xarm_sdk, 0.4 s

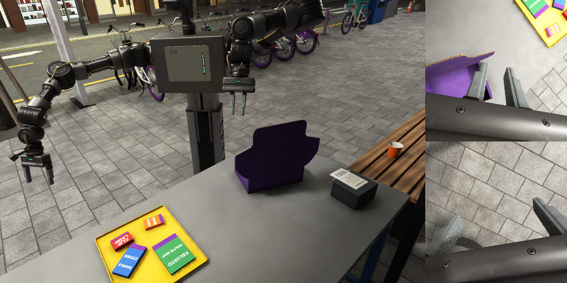R 610 -586 71, 28 -1 -96, -4 -100 0, 106. L 491 269 357, 47 -4 -88, -8 -100 0, 25. Base. Camera 1373 367 747, -85 -19 -50, -18 98 -7
right.set_servo_cartesian([610.2, -586.0, 70.6, -179.8, -16.2, -2.1])
right.set_gripper_position(816)
left.set_servo_cartesian([490.6, 269.3, 356.6, -179.9, -27.9, -4.6])
left.set_gripper_position(197)
base.move(0.0, 0.0, 0.0)

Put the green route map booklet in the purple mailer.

right.set_servo_cartesian([612.3, -583.4, 70.6, -180.2, -15.9, -1.5])
left.set_servo_cartesian([490.6, 271.8, 356.0, -180.0, -27.9, -4.5])
base.move(0.5, 0.0, 10.4)
